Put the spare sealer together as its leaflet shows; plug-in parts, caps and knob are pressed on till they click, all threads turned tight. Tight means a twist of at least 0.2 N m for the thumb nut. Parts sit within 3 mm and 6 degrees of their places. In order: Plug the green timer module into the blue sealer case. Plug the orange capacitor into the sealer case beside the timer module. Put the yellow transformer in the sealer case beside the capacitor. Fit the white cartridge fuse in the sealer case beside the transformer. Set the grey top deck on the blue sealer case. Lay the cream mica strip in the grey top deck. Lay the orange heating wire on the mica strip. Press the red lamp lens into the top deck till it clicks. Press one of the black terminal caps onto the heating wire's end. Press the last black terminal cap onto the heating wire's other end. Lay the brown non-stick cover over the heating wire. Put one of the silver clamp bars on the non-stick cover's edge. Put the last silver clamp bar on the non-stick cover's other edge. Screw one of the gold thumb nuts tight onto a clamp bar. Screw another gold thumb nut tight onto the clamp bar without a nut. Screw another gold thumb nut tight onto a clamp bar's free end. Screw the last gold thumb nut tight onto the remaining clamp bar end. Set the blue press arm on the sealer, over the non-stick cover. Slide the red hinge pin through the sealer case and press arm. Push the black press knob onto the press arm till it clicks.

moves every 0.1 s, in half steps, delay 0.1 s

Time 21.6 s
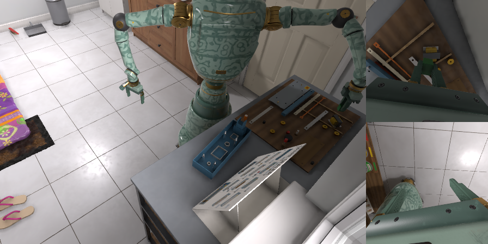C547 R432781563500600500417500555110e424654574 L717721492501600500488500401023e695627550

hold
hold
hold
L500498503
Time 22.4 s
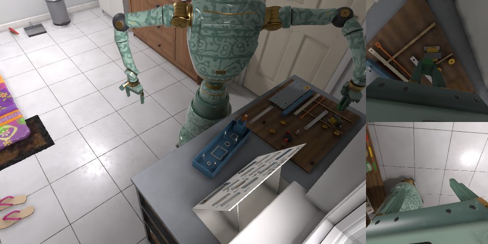C547 R432781563500600500417500555110e424654574 L717721494501600500488500401023e696627552

L498494522
L495496522e509506530
L494498523e509508530
L491500524e507508532
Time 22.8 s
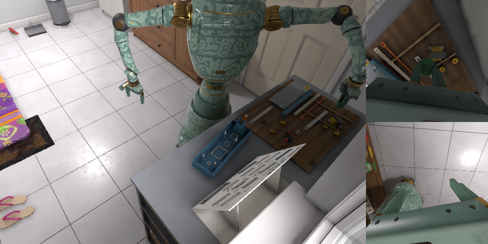C547 R431781563500600500417500555110e424654574 L717720499501600500488500401023e698628559

L487500523e506506534
L480502525500504500500e506504528
L457508527501512498500e501488521
L419518519501524498500e502498517
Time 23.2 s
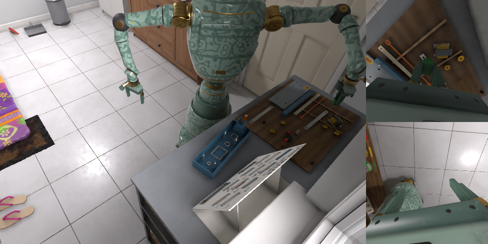C547 R432781563500600500417500555110e424654574 L711721504501600500484500401023e699628565

L405516502502530501500e508536519
L416508485502530501500e510570519
L428502474500528500500e506578508
L433496468500528500500
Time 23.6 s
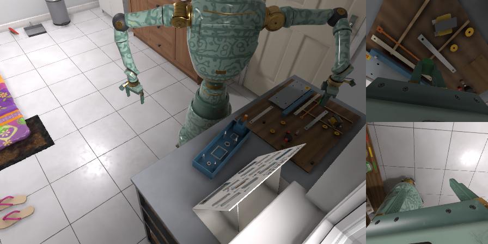C547 R432781563500600500417500555110e424654574 L693724502501600500463501407023e700639568

L436488465500528500500e496570483
L438482462500528500500e493556468
L436476458499530502500e491546461
L439474458499532502500e489540460
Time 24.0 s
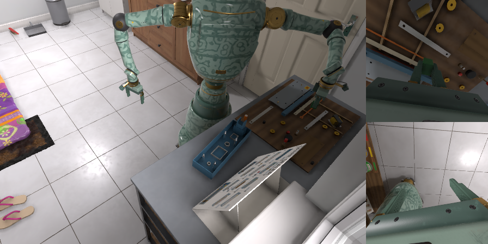C547 R432781563500600500417500555110e424655574 L679720494501600500443500418023e699652562

L445468457500530500500e487530456
L451466459500528500500e484522448
L456464462500526500500e484514450
L460466467500522500500e486506457
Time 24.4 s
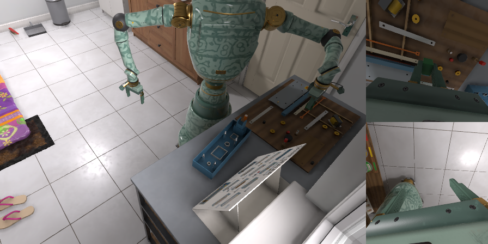C547 R431781563500600500417500555110e424654574 L668713485500600500427500432023e696657551

L464466471500518500500e488500461
L473470476500516500500e488498467
L480474481500514500500e490498474
L485480487500510500500e492496481
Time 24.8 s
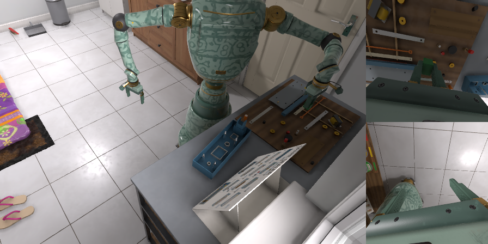C547 R431781563500600500417500555110e424654574 L662707479500600500419500442023e693657544

L491488492
L495494496499502502500
hold
hold
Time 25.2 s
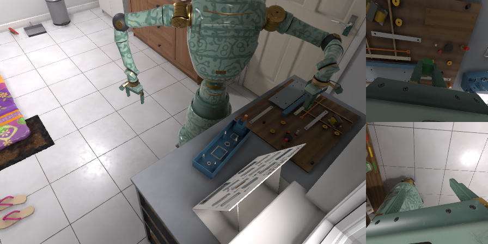C547 R431781563500600500417500555110e424654574 L660705478500600500417500444023e693657543

L479502493
L453508485500504500500
L425514475501518498500
L401520466501534498500
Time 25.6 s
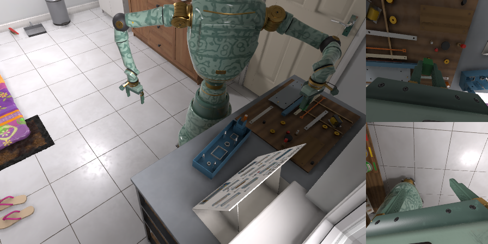C547 R432781563500600500417500555110e424654574 L651707475500600500414500449023e688660536

L391522459498548499500
L388522457498556499500
L389524455500562500500
L395524455500562500500e413540439
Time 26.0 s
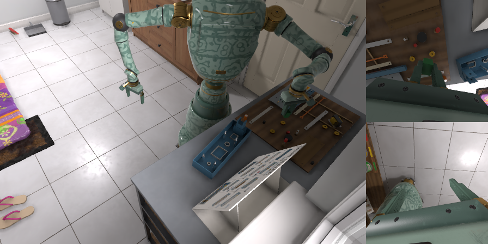C547 R431781563500600500417500555110e424654574 L628712465501600501401501486023e673667520

L395528455500564500500
L396530453499562502500
L393532454497560500500
L391536459497556500500
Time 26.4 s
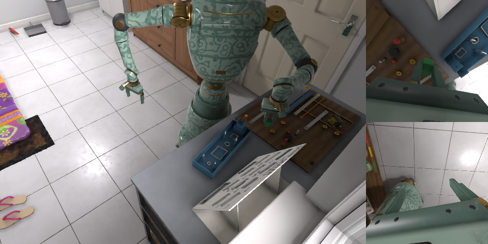C547 R431781563500600500417500555110e424654574 L605719455501600501405500532023e652674508

L388542473498552499500
L391546488500544500500
L403556511499532502500
L425564529499518502500
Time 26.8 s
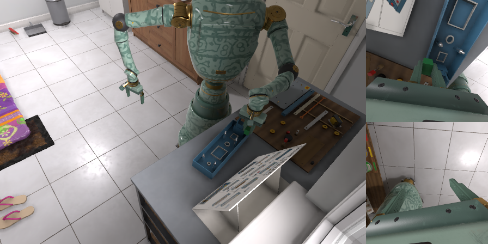C547 R431781563500600500417500555110e424654574 L582729452501600501420500561023e630678504

L455558530
L477544522499502502500
L493526512
L499510504
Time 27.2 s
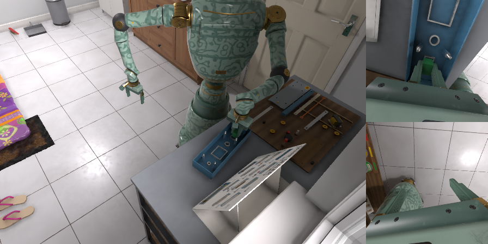C547 R431781563500600500417500555110e424654574 L575739457501600501423500563023e626683507

hold
hold
L501504508500498500500
L501508514502498501500
L501510511
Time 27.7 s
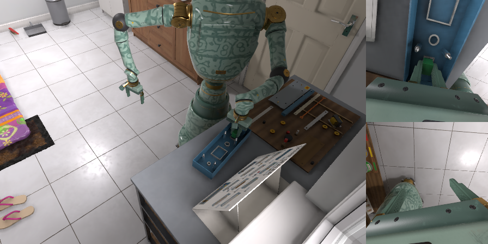C547 R431781563500600500417500555110e424654574 L575740458501600501422500563023e627684508

L502508504
L501506498
L500506497
L500506500
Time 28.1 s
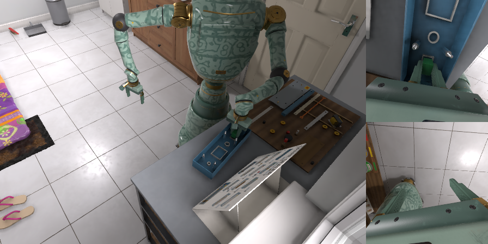C547 R431781563500600500417500555110e424654574 L575742459500600501422499563023e627685508

L502506501
hold
hold
hold
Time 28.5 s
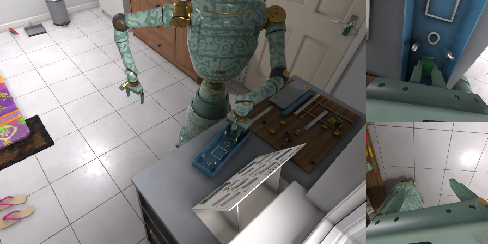C547 R431781563500600500417500555110e424654574 L575742459500600501422499563023e627685508

L502510501
L502516501499500502500
L502522501
L502526501
L502524501
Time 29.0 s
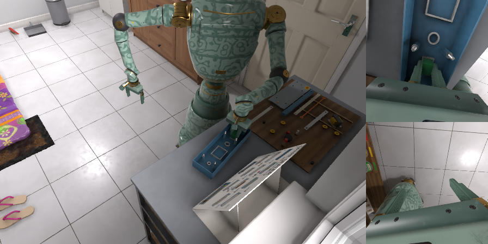C547 R432781563500600500417500555110e424654574 L575744459499600500422499563023e627686509

L503518503
L503512503
L502504501
L502498501
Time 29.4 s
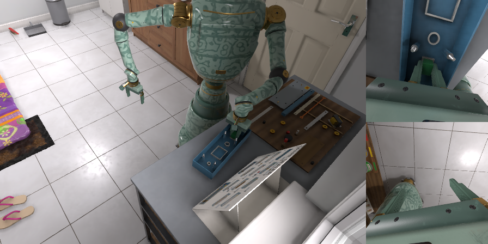C547 R431781563500600500417500555110e424655574 L575744459499600500422499563023e627686509

L502494501
hold
L502492501
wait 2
L502498501
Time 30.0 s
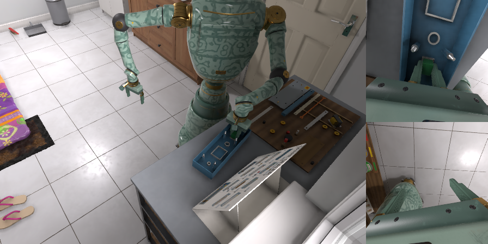C547 R431781563500600500417500555110e424654574 L575744459499600500422499563023e627686509

L502500501
L502502501
L502502501501500498510
hold
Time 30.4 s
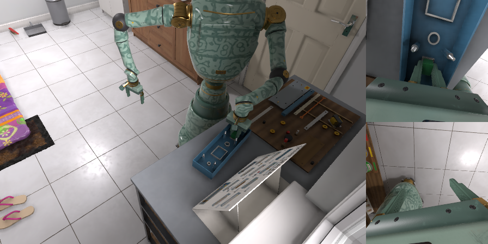C547 R431781563500600500417500555110e424654574 L575744459499600501422499563033e627686509

hold
hold
L500496500
L500480500
L500460503
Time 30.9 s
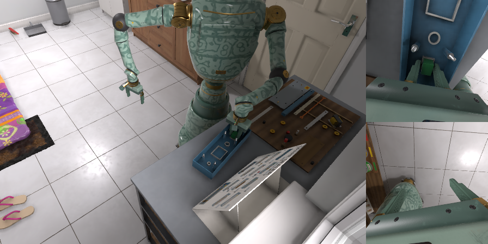C547 R431781563500600500417500555110e424654574 L575743459500600501422499563033e627685508

L498440512499504502500
L496428520497510503500e524486493
L497422529499518507500e531486494
L502422535498528512494
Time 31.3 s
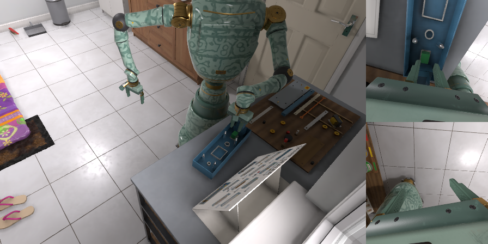C547 R431781563500600500417500555110e424654574 L574728463497600499427498568033e633682507

L522438549495538512500
L543466564494544513500
L559498577493550515500
L566522583490552518500e593552585
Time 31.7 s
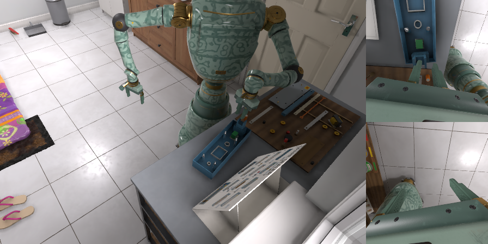C547 R431781563500600500417500555110e424654574 L582720475486599497452496588027e650684513

L560544578490548515500
L551556568491538511500
L537552549495522506500
L526538532
